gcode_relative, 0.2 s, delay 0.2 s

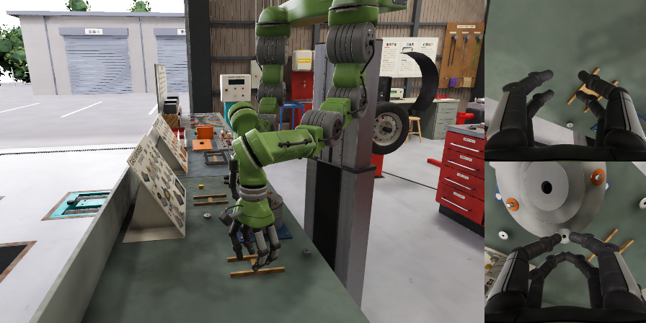R 389 104 127, -1 0 -100, -18 98 0, 10, tips 17 -13 144, 18 13 145, -18 5 145, -18 -4 145. L 513 355 100, -1 0 -100, 18 -98 0, 37, tips 19 27 146, 18 -26 147, -18 -26 147, -18 27 146. Base. Camera 863 918 519, -48 -83 -28, -87 50 -1

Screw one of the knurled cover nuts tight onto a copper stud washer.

T1 G91 G1 X-0.2 Y-1.4 Z-0.1 A0.0 B0.0 C-4.8 S0.0
T2 G91 G1 X0.0 Y0.0 Z0.0 A0.0 B0.0 C0.0 S37.5
